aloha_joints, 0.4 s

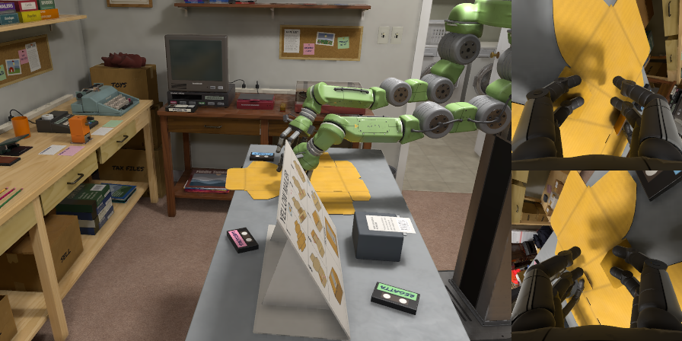R joints -9 25 51 21 39 -75 159, 750 -27 948, 50 35 -79, -50 -63 -60, 45, tips 18 -30 146, 18 31 146, -18 29 146, -18 -30 146. L joints 1 30 43 19 48 -75 142, 761 102 920, 47 -40 -79, 44 -67 60, 45, tips 18 31 146, 18 -31 146, -18 -28 145, -18 31 146. Torso joints 717. Base. Camera 961 1432 1522, -6 -91 -40, -100 6 1
[0.010, 0.520, 0.752, 0.334, 0.836, -1.314, 2.470, 0.36, 0.018, 0.031, 0.146, 0.018, -0.031, 0.146, -0.018, -0.028, 0.145, -0.018, 0.031, 0.146, -0.153, 0.435, 0.889, 0.374, 0.672, -1.307, 2.767, 0.36, 0.018, -0.030, 0.146, 0.018, 0.031, 0.146, -0.018, 0.029, 0.146, -0.018, -0.030, 0.146, 0.717, 0.000, 0.000, 0.000]

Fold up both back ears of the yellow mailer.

[0.010, 0.518, 0.728, 0.334, 0.827, -1.294, 2.448, 0.36, 0.018, 0.030, 0.146, 0.018, -0.031, 0.146, -0.018, -0.067, 0.144, -0.018, 0.031, 0.146, -0.171, 0.466, 0.794, 0.357, 0.640, -1.206, 2.725, 0.36, 0.018, -0.030, 0.146, 0.018, 0.031, 0.147, -0.018, 0.030, 0.147, -0.018, -0.030, 0.146, 0.717, 0.000, 0.000, 0.000]
